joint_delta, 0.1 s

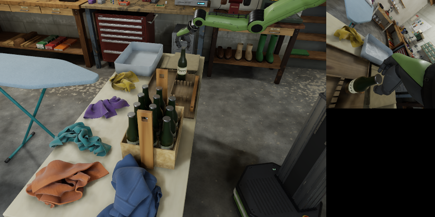R joints 34 35 55 -67 26, 567 -568 246, -17 -17 -97, 71 -71 0, 42, tips 15 19 124, 24 75 126, 6 75 126, -10 40 66. Torso joints 931. Base. Camera 884 690 773, -12 -78 -61, -99 15 1

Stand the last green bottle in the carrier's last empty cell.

R498493467541491501t500499500i500500500m500500500r500500500 B500500500
